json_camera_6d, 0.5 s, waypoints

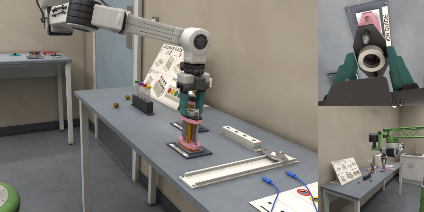R 106 14 1092, -3 96 28, -88 10 -46, 48. Base. Camera 1277, 3 -96 -27
{"arm": {"position": [0.106, 0.014, 1.092], "rotation": [0.466, 0.259, -0.846, -0.884, 0.101, -0.456], "gripper": 0.048}, "base": [0.000, 0.000, 0.000]}

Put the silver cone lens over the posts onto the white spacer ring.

{"arm": {"position": [0.107, -0.039, 1.077], "rotation": [0.466, 0.259, -0.846, -0.884, 0.101, -0.456], "gripper": 0.048}, "base": [0.000, 0.000, 0.000]}
